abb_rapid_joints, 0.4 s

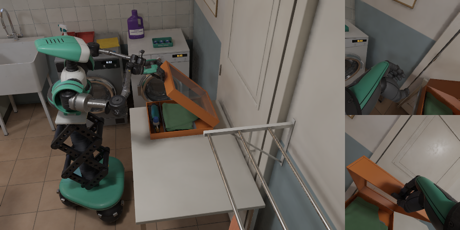R joints 93 24 -80 108 18 -85 78, 577 28 366, 61 2 -79, 79 3 61, 3, tips 15 36 124, 21 55 125, 4 55 126, -12 55 122, -27 51 108. L joints 38 81 -44 109 23 -32 135, 598 365 231, 68 -54 -49, -62 -79 1, 31, tips 15 -24 124, 21 -70 126, 4 -70 126, -12 -70 121, -27 -72 109. Torso joints 286. Base. Camera 479 -1726 1418, 7 78 -62, 99 -10 -1
T_ROB_R: MoveAbsJ [92.9,24.0,-79.8,108.0,18.2,-84.8,78.4], vmax, fine, tool0;
T_ROB_R: g_MoveTo 3.4;
T_ROB_R: Set_thumb [15.3,36.4,124.3];
T_ROB_R: Set_index [20.5,54.8,125.4];
T_ROB_R: Set_middle [4.4,54.9,126.0];
T_ROB_R: Set_ring [-12.3,54.7,122.0];
T_ROB_R: Set_little [-27.4,51.2,108.5];
T_ROB_L: MoveAbsJ [37.6,80.6,-43.5,109.0,23.2,-31.6,135.0], vmax, fine, tool0;
T_ROB_L: g_MoveTo 30.9;
T_ROB_L: Set_thumb [14.6,-24.1,124.3];
T_ROB_L: Set_index [21.2,-70.0,125.7];
T_ROB_L: Set_middle [4.4,-70.2,125.5];
T_ROB_L: Set_ring [-12.1,-70.4,121.4];
T_ROB_L: Set_little [-27.4,-72.5,109.1];
Set_torso [285.8];
Set_base [0.0,0.0,0.0];

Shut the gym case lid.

T_ROB_R: MoveAbsJ [89.6,25.8,-83.0,114.7,10.8,-87.7,83.0], vmax, fine, tool0;
T_ROB_R: g_MoveTo 0.0;
T_ROB_R: Set_thumb [17.1,53.8,117.7];
T_ROB_R: Set_index [20.1,47.6,122.8];
T_ROB_R: Set_middle [4.7,48.6,123.1];
T_ROB_R: Set_ring [-12.0,52.2,121.0];
T_ROB_R: Set_little [-27.5,51.3,108.5];
T_ROB_L: MoveAbsJ [37.5,80.6,-43.6,109.0,23.2,-31.6,135.1], vmax, fine, tool0;
T_ROB_L: Set_thumb [14.7,-24.2,124.3];
T_ROB_L: Set_middle [4.4,-70.3,125.6];
T_ROB_L: Set_ring [-12.1,-69.7,121.4];
T_ROB_L: Set_little [-28.0,-72.5,109.1];
Set_base [-0.2,0.0,0.0];
